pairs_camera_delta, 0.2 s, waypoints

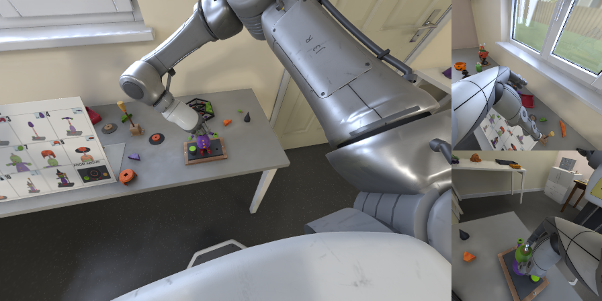R -86 -77 582, 20 26 94, 79 53 -32, 23, tips 14 21 134, 16 73 135, 7 49 67, -11 46 60. L -499 -224 266, 27 -10 96, 94 24 -24, 104, tips 9 10 133, 25 -112 135, 6 -113 135, -11 -113 131. Base. Camera 552, 0 -60 -80

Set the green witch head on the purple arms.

R: position x=+0 y=+1 z=+1 rotation rx=-0.1 ry=+0.0 rz=+0.0 grip=+1 thumb thumb_x=+0 thumb_y=-1 thumb_z=+0 index index_x=+1 index_y=+1 index_z=+0 middle middle_x=+0 middle_y=-1 middle_z=+1 ring ring_x=+0 ring_y=+0 ring_z=+0 | L: position x=+0 y=+0 z=+1 | base forward=+0 left=+0 turn_left=+0.0
